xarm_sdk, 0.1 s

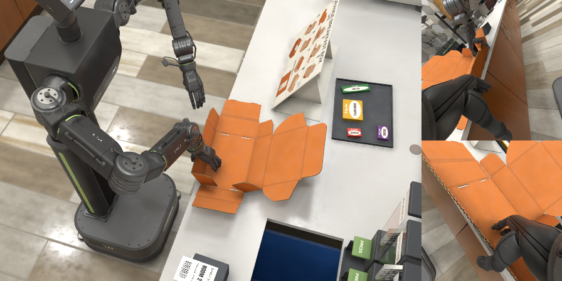R 451 -46 919, -29 -9 -95, 92 27 -30, 70, tips 16 10 103, 18 88 105, 5 98 102, -11 90 102, -24 88 86. L 323 213 935, 0 0 -100, -61 79 0, 81, tips 13 11 103, 18 -89 104, 3 -90 105, -11 -90 102, -24 -88 86. Base. Camera 789 -849 2323, -20 53 -83, 95 30 -3
right.set_servo_cartesian([450.6, -45.8, 919.3, -162.6, 0.2, 106.4])
right.set_gripper_position(741)
right.move_thumb(15.8, 9.8, 103.4)
right.move_index(17.9, 87.6, 104.8)
right.move_middle(4.7, 97.8, 102.5)
right.move_ring(-10.7, 90.2, 102.4)
right.move_little(-23.8, 88.1, 85.6)
left.set_servo_cartesian([323.1, 212.9, 934.7, -179.8, 0.1, -142.2])
left.set_gripper_position(850)
left.move_thumb(12.9, 10.5, 103.3)
left.move_index(17.7, -89.3, 104.2)
left.move_middle(3.0, -89.8, 105.5)
left.move_ring(-10.7, -89.9, 102.3)
left.move_little(-23.7, -87.9, 85.7)
base.move(0.0, 0.0, 0.0)

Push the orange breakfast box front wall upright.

right.set_servo_cartesian([439.1, -50.2, 912.9, -160.9, 0.1, 105.6])
right.set_gripper_position(773)
right.move_thumb(16.5, 12.2, 102.6)
right.move_index(17.9, 89.2, 104.7)
right.move_middle(5.7, 108.1, 99.6)
right.move_ring(-10.8, 90.3, 102.4)
right.move_little(-23.7, 88.5, 85.1)
left.set_servo_cartesian([319.2, 210.0, 934.1, -179.8, 0.0, -142.7])
left.move_thumb(13.1, 10.1, 103.2)
left.move_index(17.7, -89.0, 104.3)
left.move_middle(3.4, -89.3, 105.4)
left.move_ring(-10.7, -90.0, 102.3)
base.move(-0.1, 0.0, 0.0)
